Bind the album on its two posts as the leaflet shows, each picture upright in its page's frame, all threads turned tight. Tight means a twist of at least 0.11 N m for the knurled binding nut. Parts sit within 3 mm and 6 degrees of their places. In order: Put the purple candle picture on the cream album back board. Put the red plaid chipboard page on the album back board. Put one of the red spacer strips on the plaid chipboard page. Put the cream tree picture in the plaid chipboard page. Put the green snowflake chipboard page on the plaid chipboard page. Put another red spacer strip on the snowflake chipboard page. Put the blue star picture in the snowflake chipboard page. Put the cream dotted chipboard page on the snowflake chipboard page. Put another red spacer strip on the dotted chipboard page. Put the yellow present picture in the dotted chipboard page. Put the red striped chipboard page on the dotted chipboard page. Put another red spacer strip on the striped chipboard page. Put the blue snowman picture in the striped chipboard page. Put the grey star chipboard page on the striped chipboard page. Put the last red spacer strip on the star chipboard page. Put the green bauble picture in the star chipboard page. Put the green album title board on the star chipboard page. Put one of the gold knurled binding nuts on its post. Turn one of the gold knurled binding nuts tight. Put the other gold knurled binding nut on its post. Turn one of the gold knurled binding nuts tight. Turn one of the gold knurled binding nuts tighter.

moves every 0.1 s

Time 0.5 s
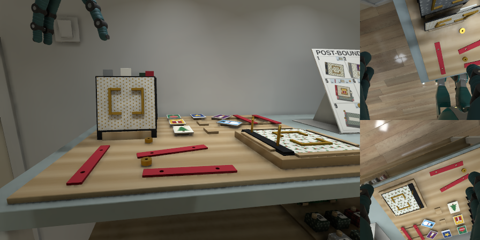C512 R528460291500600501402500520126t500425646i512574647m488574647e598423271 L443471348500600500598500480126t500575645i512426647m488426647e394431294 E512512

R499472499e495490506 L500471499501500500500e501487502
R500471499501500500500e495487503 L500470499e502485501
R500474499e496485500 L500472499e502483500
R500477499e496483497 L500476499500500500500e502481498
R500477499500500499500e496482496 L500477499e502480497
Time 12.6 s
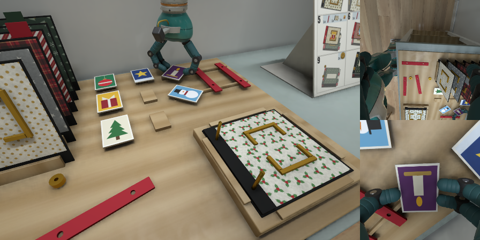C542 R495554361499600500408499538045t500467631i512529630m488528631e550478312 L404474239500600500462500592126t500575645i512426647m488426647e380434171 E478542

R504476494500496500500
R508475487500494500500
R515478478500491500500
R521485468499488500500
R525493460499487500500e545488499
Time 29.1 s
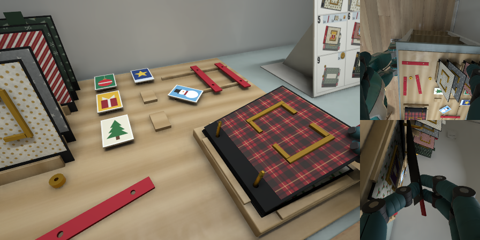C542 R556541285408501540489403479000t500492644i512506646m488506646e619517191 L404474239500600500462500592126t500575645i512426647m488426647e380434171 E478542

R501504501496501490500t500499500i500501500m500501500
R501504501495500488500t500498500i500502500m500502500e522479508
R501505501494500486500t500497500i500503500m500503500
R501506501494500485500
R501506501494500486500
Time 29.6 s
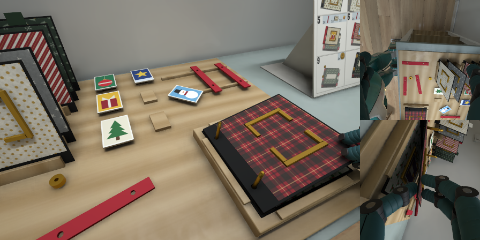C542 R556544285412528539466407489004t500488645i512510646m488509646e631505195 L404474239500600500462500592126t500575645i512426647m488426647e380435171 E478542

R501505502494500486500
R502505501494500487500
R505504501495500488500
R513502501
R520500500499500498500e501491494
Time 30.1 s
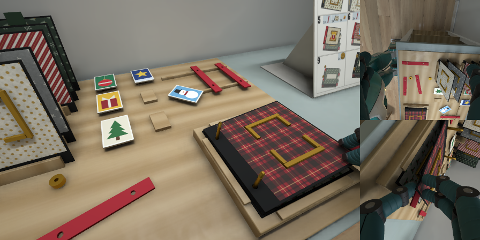C542 R560547286419547536449414496005t500488645i512511646m488509646e641491205 L404474239500600500462500592126t500575645i512426647m488426647e380435171 E478542

R523499500e498496488
R521496502t500501499
R513483509
R504473517
R496475528t500500501i500501500m500502500
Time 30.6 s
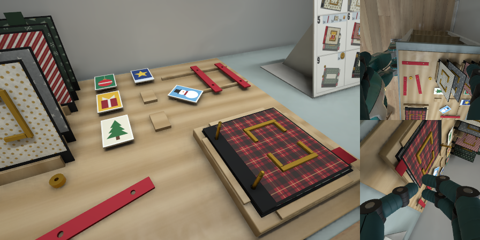C542 R567539291419547536448414496004t500489644i512511646m488510646e642486204 L404474239500600500462500592126t500575645i512426647m488426647e380435171 E478542

R492483535t500499501m500503500e511493537
R492489530t500498501i500502500
R494493521t500498501
R497497510
R500499503
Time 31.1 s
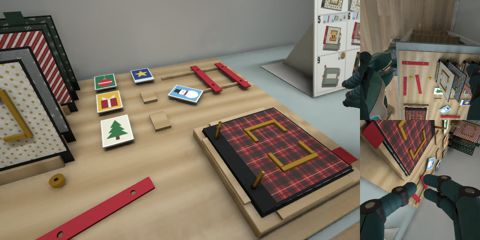C542 R564534302419547535448414496009t500487645i512512646m488512646e646485219 L404474239500600500462500592126t500575645i512426647m488426647e380434171 E478542

hold
R500500500
Rt500499500
Rt500491503i500509503m500509503
Rt500471506i500529506m500529506
Rt500452503i500546503m500544503
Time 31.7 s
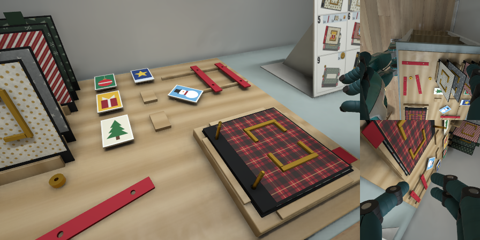C542 R564534302419547536448414496045t500468651i512530652m488530652e646485219 L404474239500600500462500592126t500575645i512426647m488426647e380435171 E478542

Rt500452498i500546498m500545498
Rt500468495i500535494m500536494
Rt500483495
hold
hold
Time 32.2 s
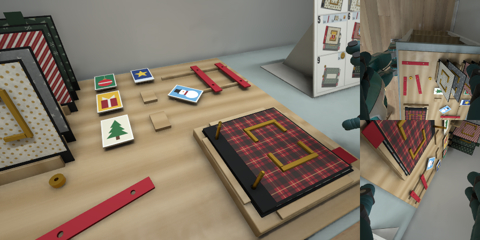C542 R564534302419547536448414496126t500426646i512573647m488573647e645485219 L404474239500600500462500592126t500575645i512426647m488426647e380435171 E478542

R494498507500500498500t500503499i500496500m500496500
R486496515500499497500t500511499i500488500m500488500
R477494525500498496500t500511500i500488500m500488500e504478550
R471494531499497495500t500510500i500489500m500489500
R470493532499497494500t500508500i500489500m500489500
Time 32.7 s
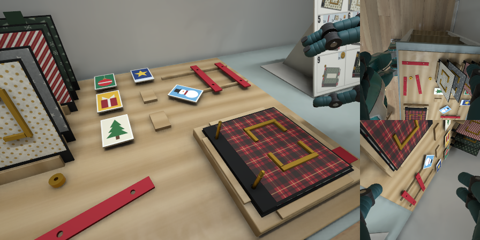C543 R555533310422553533443418496102t500439646i512558647m488559647e647477234 L405475236500600500463500593126t500575645i512426647m488426647e380436168 E478542

R472492530499498495500i500489500m500489500
R474493527499498495500t500505500i500489500m500489500
R477494525500498495500t500506499i500489496m500489496e484482543 Le500499500
R479494523500498495500t500508500i500489492m500489492e485498532
R479494523499497494500t500509500i500487486m500487486e488513526
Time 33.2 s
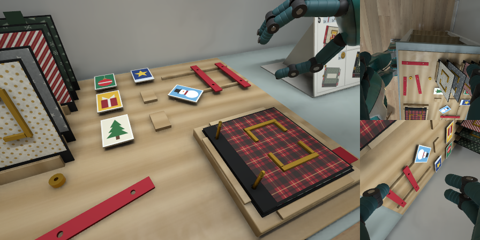C543 R542530323426561529435424494073t500449646i512539641m488539641e640467260 L405475236500600500462500593126t500575645i512426647m488426647e380435168 E478542

R475494526499496492500t500509497i500488487m500488487e483532529
R470491530499495490500t500509493i500489492m500489492e475544534
R472497526497495486500t500509490i500490497m500490497e469536539
R477497521498494484500t500513487i500494499m500494499e466517540
R483497517498492482500t500511491i500496500m500496500
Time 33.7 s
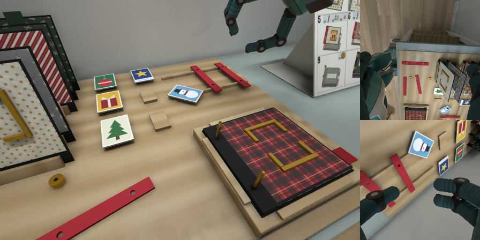C543 R529528336440578519420442488040t500467633i512524631m488524631e626483279 L405475236500600500463500593126t500575645i512426647m488426647e380436168 E478542

R488501514497492482500t500508494i500498500m500498500
R493505514497492482500t500505498
R498509516498492482500t500505500
R502512518498492482500t500501500i500499499m500498499
R507514520497492482500t500503500i500500499m500499500
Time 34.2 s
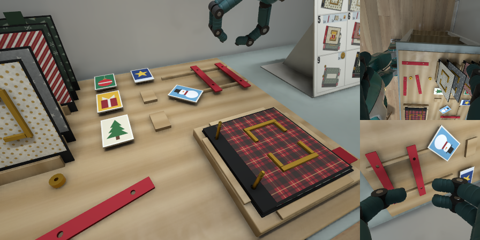C542 R526532349468594507408470476031t500474630i512522630m488522630e607483299 L404474239500600500462500592126t500575645i512426647m488426647e379434171 E478542

R512518522497492482500i500501500
R516523524498493482500i500500501m500501500
R517527522498493484500
R515529519498494486500
R510527513499496489500
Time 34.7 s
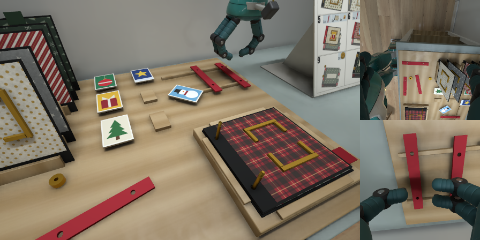C542 R534545360496600500406496465029t500476629i512522631m488523630e591484307 L404474239500600500462500592126t500575645i512426647m488426647e379434171 E478542

R505522506500497494500
R502514502500498497500
hold
hold
R500501500
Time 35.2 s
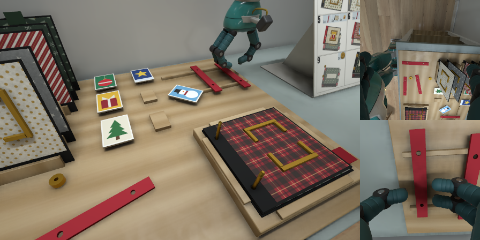C542 R535550361500600500407500463029t500476629i512522631m488523630e587486308 L404474239500600500462500592126t500575645i512426647m488426647e380434171 E478542

R500506500
R500511500
R500512500
R500511500500499500500
R499509500
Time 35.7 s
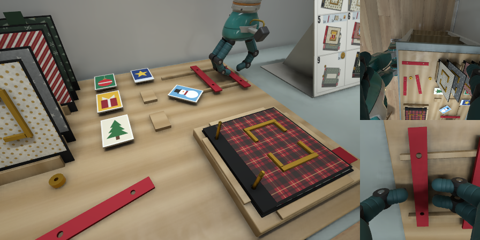C542 R535556361500600500408500462029t500476629i512522631m488523630e586488307 L404474239500600500462500592126t500575645i512426647m488426647e380434171 E478542

R499507500
R500504500
hold
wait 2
Rt500505500i500495500m500495500
hold
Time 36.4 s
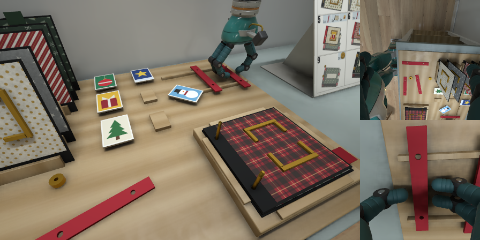C542 R535557361500600500408500462027t500477629i512521631m488522630e586489307 L404474239500600500462500592126t500575645i512426647m488426647e380434171 E478542

Ri500495500m500495500
Rt500503500i500495500m500495500
Ri500495500m500495500
Rt500503500i500495500m500495500
Rt500503500i500497500m500495500
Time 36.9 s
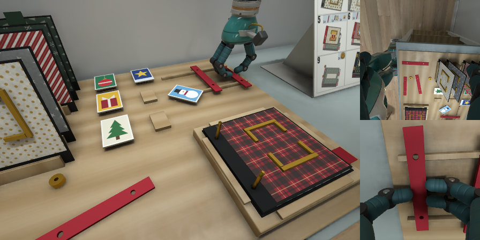C542 R535557361500600500408500462015t500482630i512514631m488515631e586489307 L404474239500600500462500592126t500575645i512426647m488426647e380434171 E478542

Rt500500499i500499499m500500499
Rt500502498i500498498m500499499
hold
R500496500t500504498i500497499m500498499
R500488500i500496499m500497499
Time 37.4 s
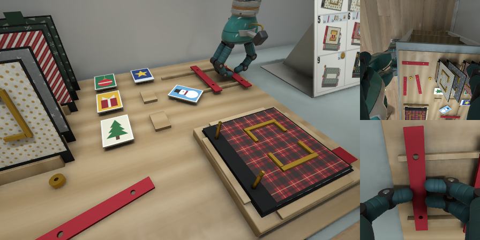C543 R537558357500600500407500463014t500482629i512513631m488514630e587490303 L405475236500600500463500593126t500575645i512426647m488426647e380436168 E478542

R499479498
R498474494t500504498
R496474485
R493476474
R490482463
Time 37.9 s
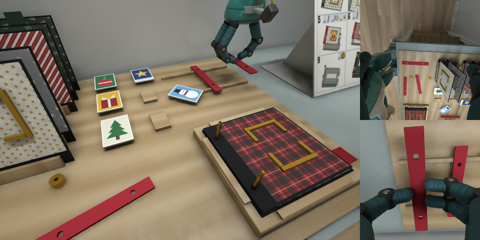C542 R533544355500600500408500462014t500482629i512513631m488514630e591484307 L404474239500600500462500592126t500575645i512426647m488426647e380434171 E478542

R488488455e516495495
R487493450e514497495
R486495448
R486495448
R486495448
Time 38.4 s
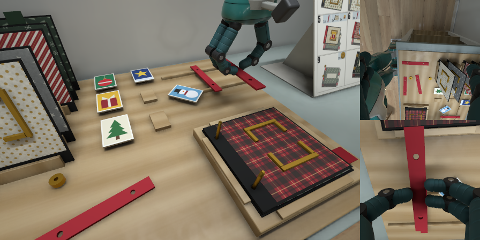C543 R528540324500600501407501463014t500482629i512513631m488514630e599484300 L405475236500600500462500593126t500575645i512426647m488426647e380436168 E478542

R486496448
R486496448
R486496448
R485497448500500501500
R486499451
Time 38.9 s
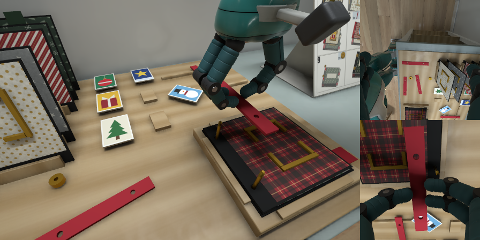C543 R521538296500600501407501463014t500482629i512513631m488514630e595489300 L405475236500600500462500593126t500575645i512426647m488426647e380436168 E478542

R488503456
R491507466
R495510478
R497509489
R499505496 L500500500
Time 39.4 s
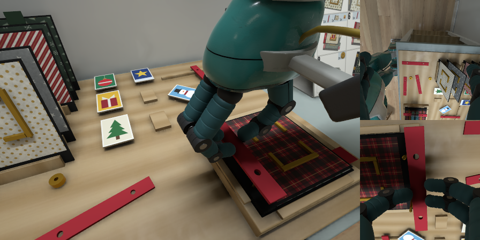C543 R517541280500600501407501463014t500482629i512513631m488514630e587495301 L405475236500600500463500593126t500575645i512426647m488426647e380436168 E478542

hold
hold
hold
R501500501
R503500502499500500500
R504500503
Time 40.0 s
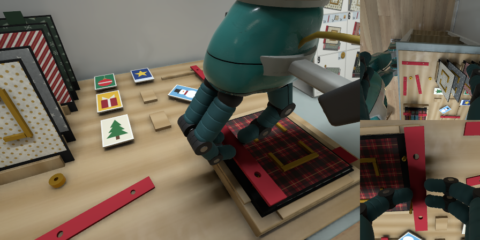C543 R517542280500600500407500463014t500482629i512513631m488514630e588495301 L405475236500600500462500593126t500575645i512426647m488426647e380436168 E478542

R504500504
R504500504499500500500
R505501504
R505501503499501500500
R504502503
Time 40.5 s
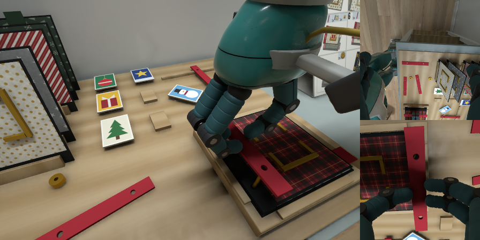C543 R520542282500600499407500463014t500482629i512513631m488514630e592494300 L405475236500600500462500593126t500575645i512426647m488426647e380436168 E478542

R502503502
R501505501
R501506500
R501506500
R500505500
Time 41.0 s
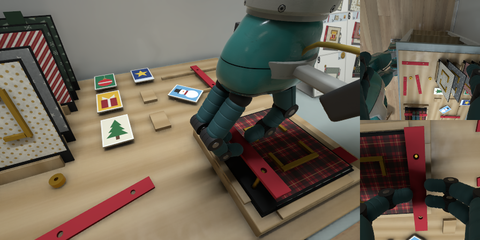C543 R520545282500600499407499464014t500482629i512513631m488514630e593495299 L405475236500600500462500593126t500575645i512426647m488426647e380436168 E478542

R500505500
R500506500
R500506500
R500505500
R500505500
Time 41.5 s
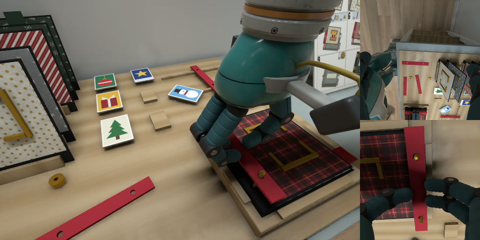C543 R520548282500600498407499464014t500482629i512513631m488514630e593496298 L405475236500600500462500593126t500575645i512426647m488426647e380436168 E478542

R500506500
R500506499
R500506499
R500505500
R500505500
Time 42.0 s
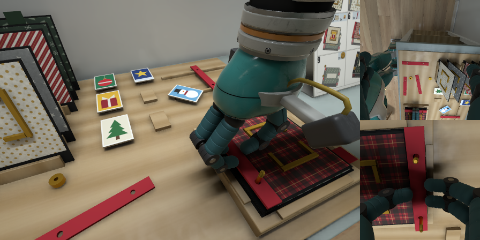C543 R520551282500600498407499464014t500482629i512513631m488514630e594498297 L405475236500600500463500593126t500575645i512426647m488426647e380436168 E478542

R500506500
R500506500
R500505500
R500504500
R500503500
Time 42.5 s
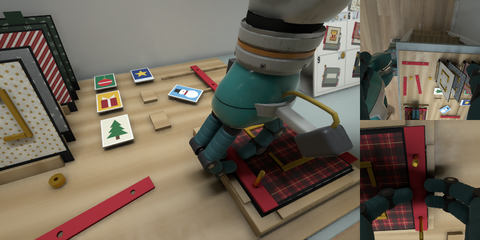C543 R520553282500600499407499464014t500482629i512513631m488514630e594499297 L405475236500600500463500593126t500575645i512426647m488426647e380436168 E478542

hold
R500500500
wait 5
Rt500503498i500497498m500498499
Rt500501500i500499500m500499500
Rt500499500i500501500m500501500
Rt500498500i500502500m500502500
R500500500t500496500i500504500m500504500
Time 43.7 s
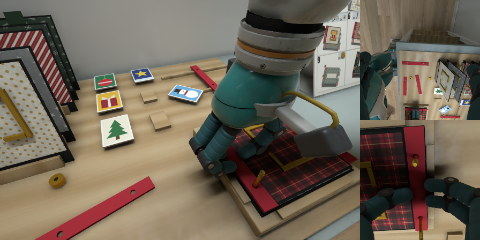C543 R520553282500600499407499464016t500482630i512514631m488514630e594499297 L405475236500600500462500593126t500575645i512426647m488426647e380436168 E478542

Rt500492500i500510500m500509500
Rt500486501i500517500m500517500
Rt500485505i500519506m500519506
hold
Rt500493504i500507504
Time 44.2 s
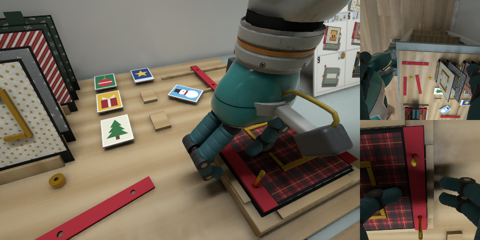C543 R520553282500600499407499464050t500467632i512534636m488534635e594499297 L405475236500600500462500593126t500575645i512426647m488426647e380436168 E478542

hold
R501501500t500494503
R501500500
R500492500t500494502
R498484500
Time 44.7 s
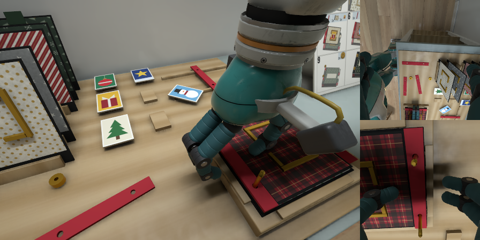C543 R520551282500600499407500464057t500462635i512536637m488536636e593498297 L405475236500600500463500593126t500575645i512426647m488426647e380436168 E478542

R485480498t500499501
R470482497t500501500
R457490501t500502500e453495515
R450498508500499500500e449490514
R449501516501499500500e451492509
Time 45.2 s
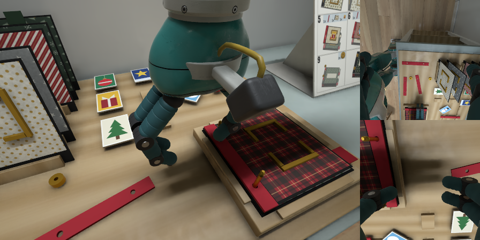C543 R503544283500600499407500463057t500462636i512536637m488536636e574495304 L405475236500600500462500593126t500575645i512426647m488426647e380436168 E478542

R451501522
R454501527
R457502531
R463506530
R469511526
